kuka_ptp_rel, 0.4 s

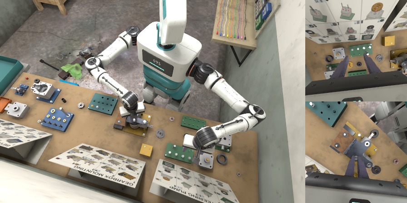R joints 87 9 -85 93 87 -95 -148, 411 27 116, 0 0 -100, -78 62 0, 11. L joints 97 75 -78 106 97 -107 53, 400 400 212, 0 0 -100, 35 -94 0, 60. Torso joints 392. Base. Camera 674 333 1090, -39 -26 -88, -59 81 2

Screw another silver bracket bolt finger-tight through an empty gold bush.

R: PTP_REL {A1 -0.45, A2 0.01, A3 0.53, A4 0.17, A5 -0.49, A6 -0.59, A7 18.59}
R: GRIP(0.0)
L: PTP_REL {A1 0.01, A2 0.01, A3 0.02, A4 0.05, A5 0.01, A6 -0.02, A7 0.03}
